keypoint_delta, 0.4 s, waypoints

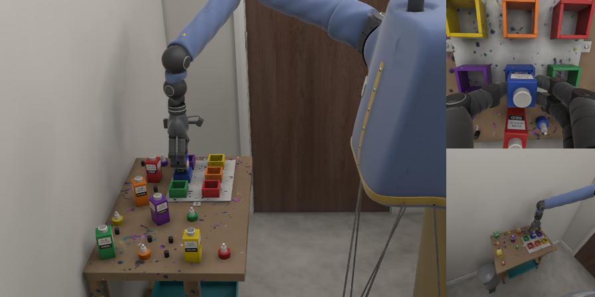R -197 862 1585, -1 100 -5, -13 -5 -99, 37, tips 0 -29 175, 15 30 177, -15 31 178. Base. Camera 946, -3 46 89, 100 6 0

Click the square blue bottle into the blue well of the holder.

R500490500501500508499500492t500495501i500504500m500504500 B500500500
